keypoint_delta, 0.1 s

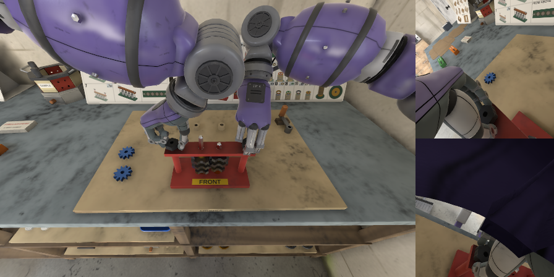R 101 257 243, 0 100 0, -17 0 -99, 27, tips 16 25 124, 24 67 126, 6 67 125, -10 40 66. L -84 256 242, 1 100 0, 95 -1 -33, 28, tips 15 -25 125, 24 -68 126, 6 -68 125, -10 -40 66. Base. Head 0 45. Camera 407, 0 71 71, 100 0 0

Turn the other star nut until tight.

R500500500497500480504500521t501516496i499491498m500493498r500500497 L500500500484501505517501494t501491498i499504499m500503499r500500497 B500500500
